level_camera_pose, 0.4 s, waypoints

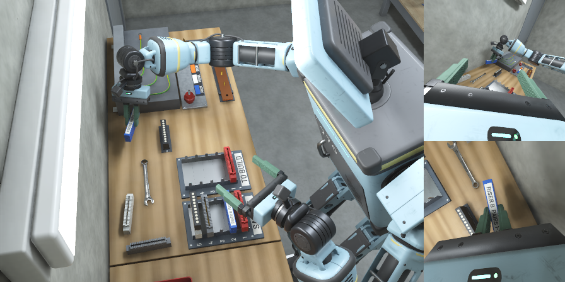R -255 1023 913, -6 91 -41, -99 -1 13, 17. L 67 802 553, -69 7 72, 72 1 69, 110. Base. Camera 1122, 0 77 63, 100 0 0
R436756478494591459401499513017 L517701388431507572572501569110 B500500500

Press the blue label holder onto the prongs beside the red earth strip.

R473753461501591458400500496000
